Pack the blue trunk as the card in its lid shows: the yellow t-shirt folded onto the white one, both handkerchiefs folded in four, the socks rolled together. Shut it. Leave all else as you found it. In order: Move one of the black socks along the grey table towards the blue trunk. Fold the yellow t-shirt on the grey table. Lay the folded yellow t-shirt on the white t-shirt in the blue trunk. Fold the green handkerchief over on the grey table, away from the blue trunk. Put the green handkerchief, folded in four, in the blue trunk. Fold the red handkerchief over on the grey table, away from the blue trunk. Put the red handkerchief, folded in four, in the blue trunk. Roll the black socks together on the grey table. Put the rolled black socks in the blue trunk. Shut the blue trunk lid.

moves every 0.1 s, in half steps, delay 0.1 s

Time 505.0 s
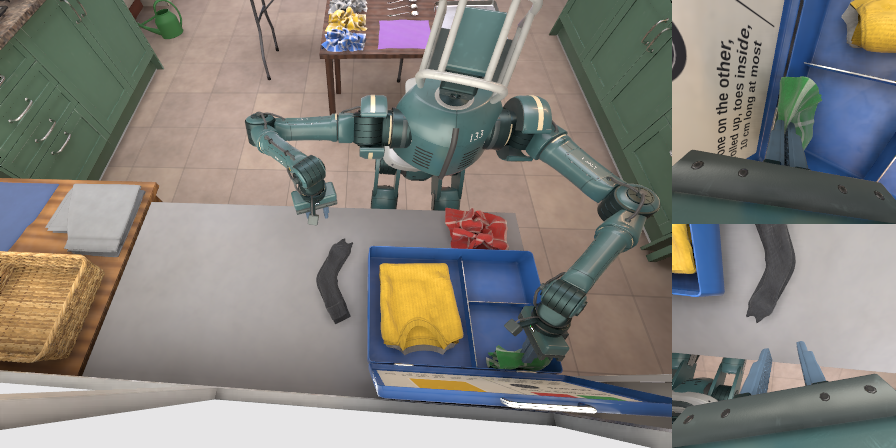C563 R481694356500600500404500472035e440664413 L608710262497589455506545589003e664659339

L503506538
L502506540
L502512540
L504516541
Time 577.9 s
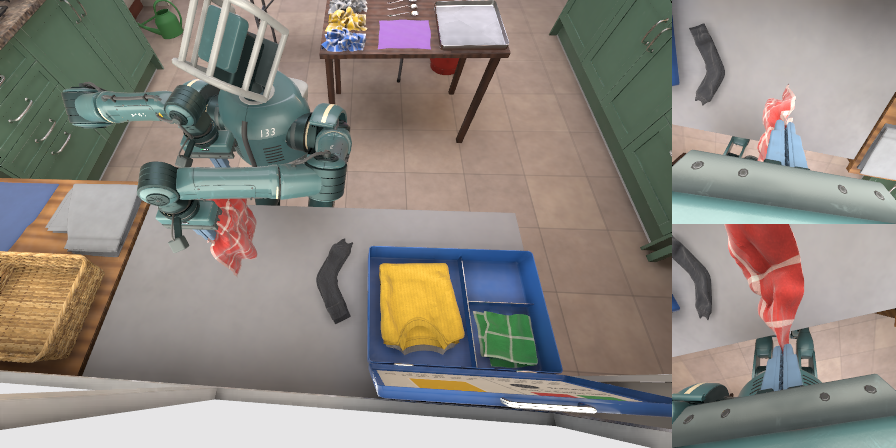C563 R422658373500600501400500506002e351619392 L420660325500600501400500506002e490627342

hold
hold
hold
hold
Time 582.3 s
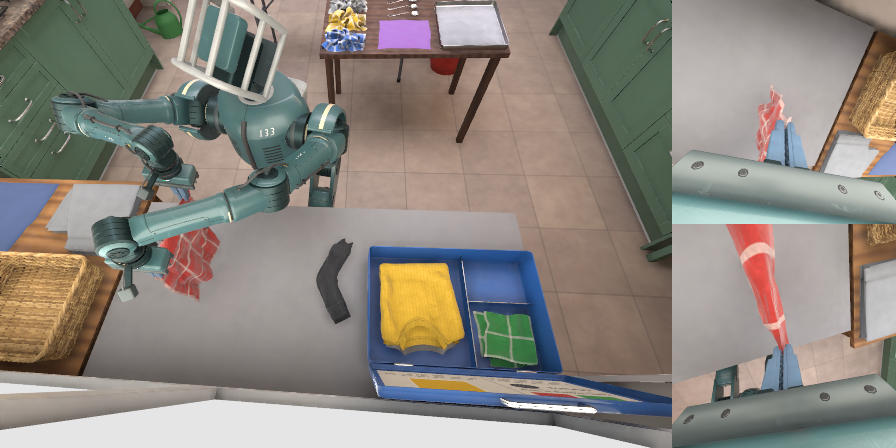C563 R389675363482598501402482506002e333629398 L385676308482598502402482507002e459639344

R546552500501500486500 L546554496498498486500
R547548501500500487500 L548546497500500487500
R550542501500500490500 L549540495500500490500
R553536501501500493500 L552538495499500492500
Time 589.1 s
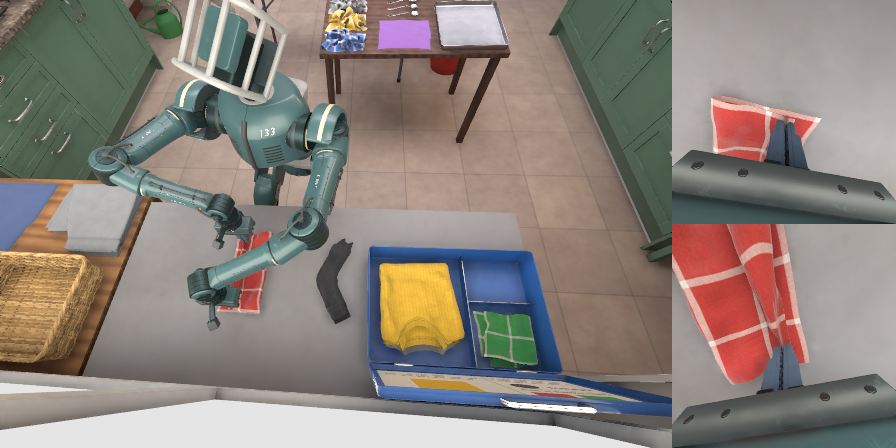C563 R413734358500600499400500506002e344655377 L409736303500600500400500507002e477665332

hold
R503502502 L501502498
hold
hold
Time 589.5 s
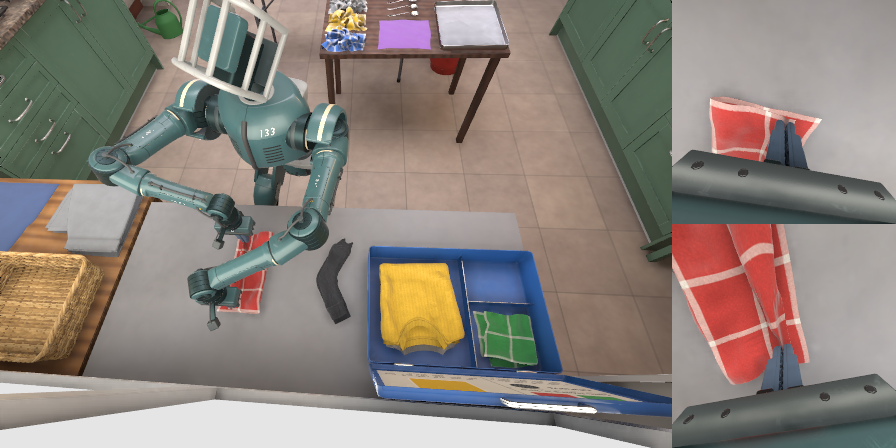C563 R413734358500600499400500506002e344655377 L409737303500600500400500507002e477666332

R502502504502500501510 L501500498500498500510
R499502504502500501507 L500500497500498500507
R499500502500500500507 L497500500500500500508
R496500499 L496500502
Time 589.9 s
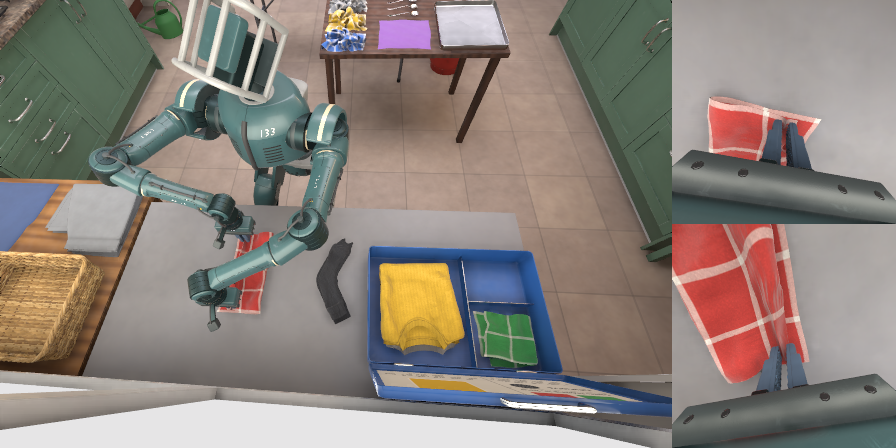C563 R413734358500600500400500506011e344655377 L409737302500600500400500506011e477666332

R496500499501500498506 L495500504500500500507
R494500501 L494500501
R494500501500500500505 L494500501500500500505
R494500501 L494500501
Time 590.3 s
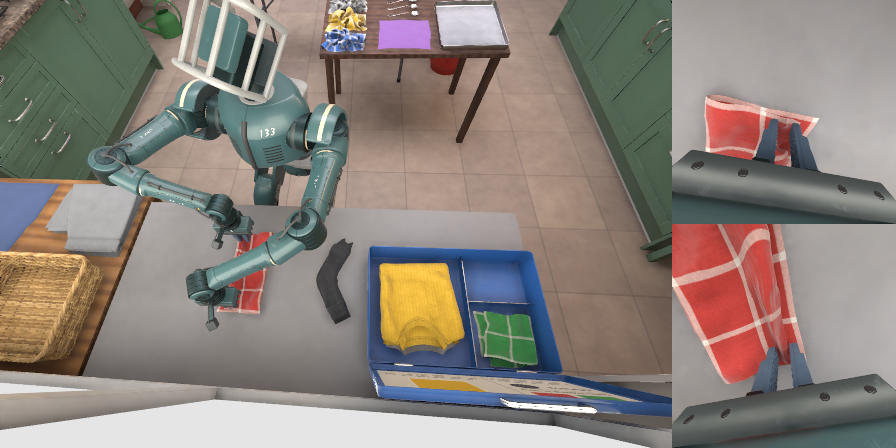C563 R412734358500600500400500506022e343655377 L408737303500600500400500506023e476666332

R494500501500500500505 L494500501500500500505
R493500499 L493500499
R493500499500500500506 L493500499500500500505
R494500501 L493500502
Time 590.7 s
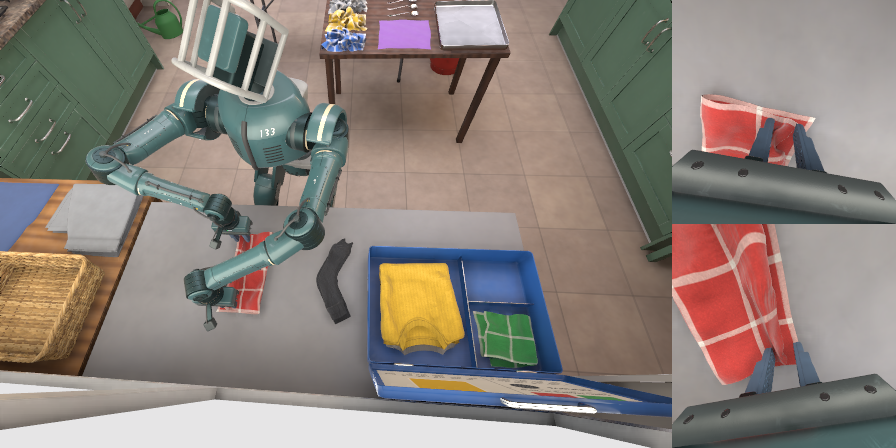C563 R411734358500600500400500506031e342655378 L407737303500600500400500506032e475666332

R494500501500500500505 L494500501500500500505
R494500501 L494500501
R494500501 L494498501
L496496499
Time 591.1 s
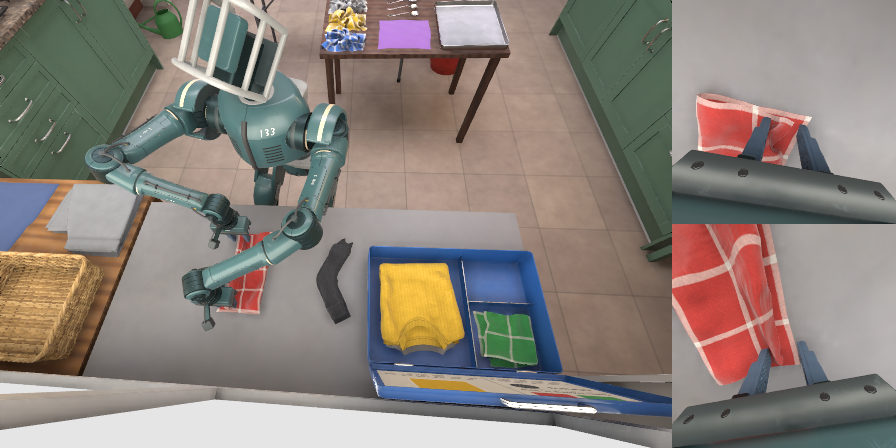C563 R409734359500600500400500506038e341655379 L405737303500600500400500506038e473666333

R497502500 L498496499
hold
R500502500
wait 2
R500482500 L500482500
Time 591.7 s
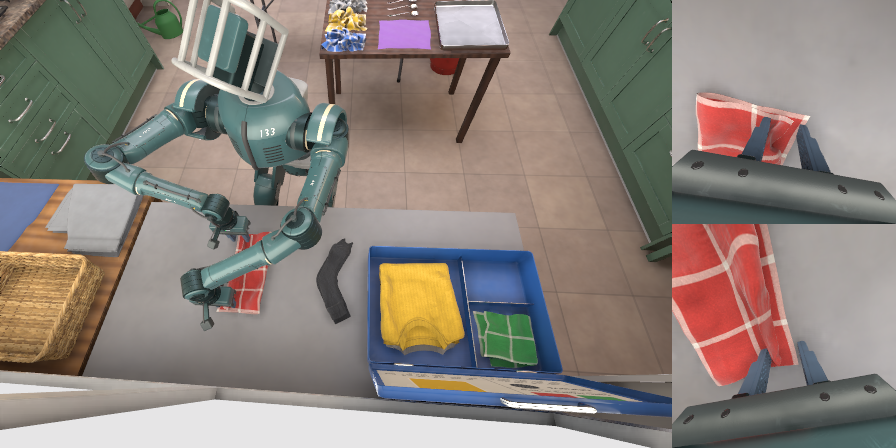C563 R409734359500600500400500506038e341655379 L405736303500600500400500506038e473666333

R500464500 L500462500
R500454500 L499450502
R500454500 L500450503
R501454498 L502452501
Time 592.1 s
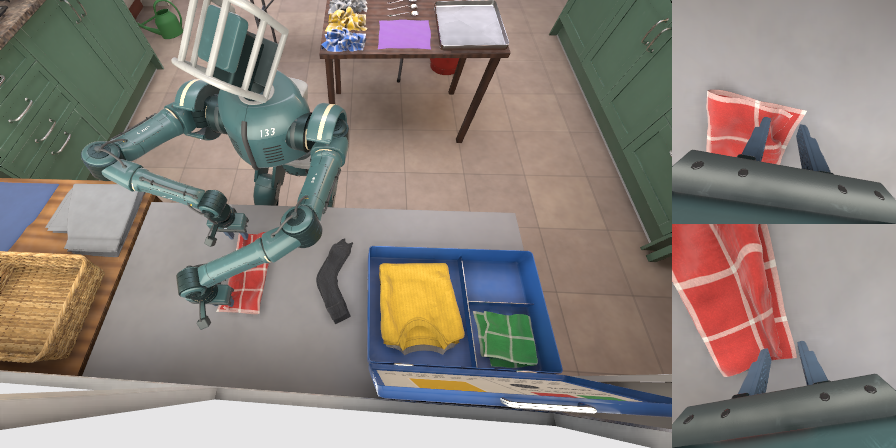C563 R409728359500600500400500506038e340652380 L405730303500600500400500506038e474663333

R500456500 L502454501
R500472500 L500472500
hold
hold
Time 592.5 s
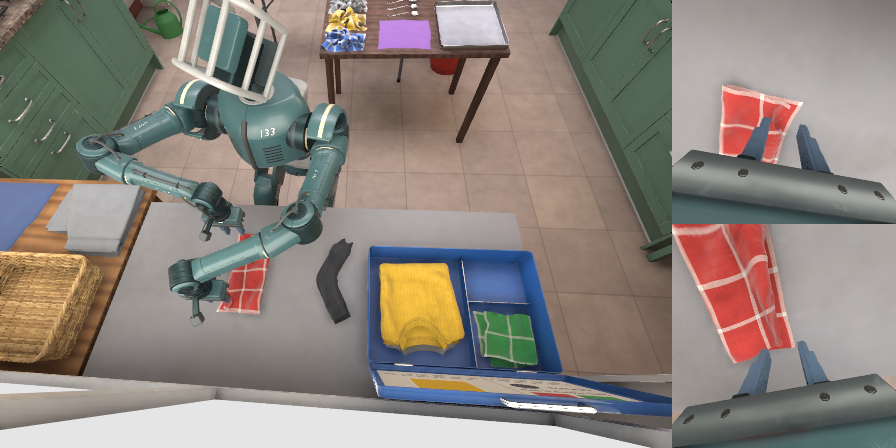C563 R409720359500600500400500506038e339648382 L405721303500600500400500506038e474658333

hold
L500500500
hold
R506504499500500500492 L504504501499500502493
R512510497 L512510504
R518514496500500500486 L521516506500500500485
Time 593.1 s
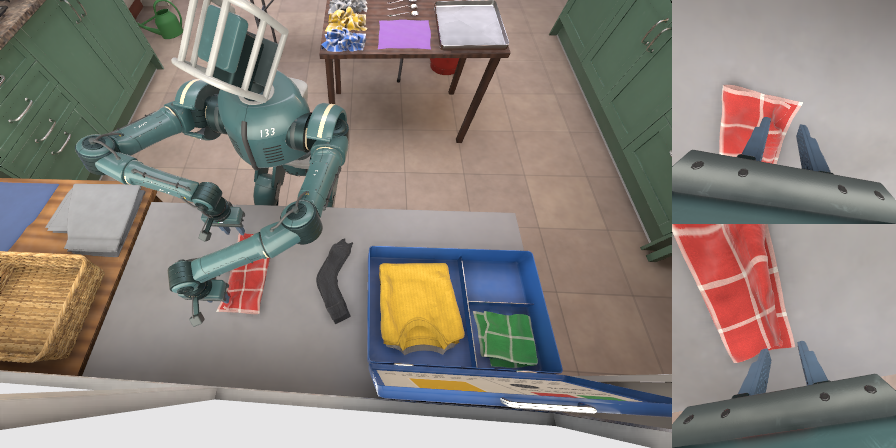C563 R409720359500600500400500506037e340648381 L405721303500600500400500506038e475658333

R521516496 L522518507
R520516498500500500493 L522518507500500500493
R520516498 L522518507
R518516496500500500493 L522516507501500498494
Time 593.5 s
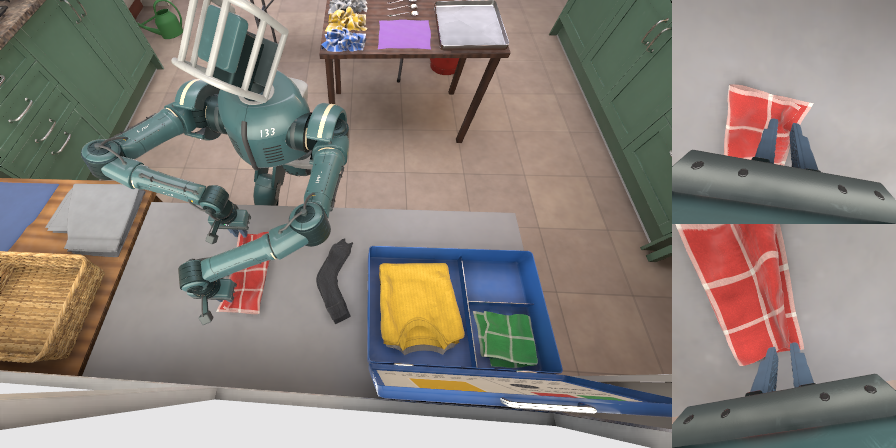C563 R413723358500600500400500506015e343650378 L409725304500600500400500506016e480659332

R518516496e521500489 L521516506
R515520497e519502489 L516520505
R510526497 L509528502
R503532500 L501532498
